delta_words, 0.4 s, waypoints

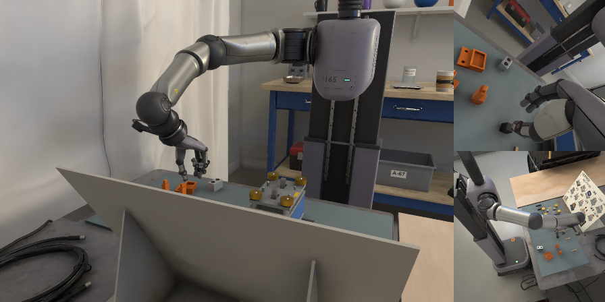R -86 297 733, 0 100 0, 75 0 66, 23, tips 12 22 105, 20 57 106, 5 57 105, -8 34 56. Base. Camera 1146, 0 31 95, 100 0 0

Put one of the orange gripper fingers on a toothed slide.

R left 60 down 21 away 59 cw 48t500500500i500500500m500500500r500500500 B500500500
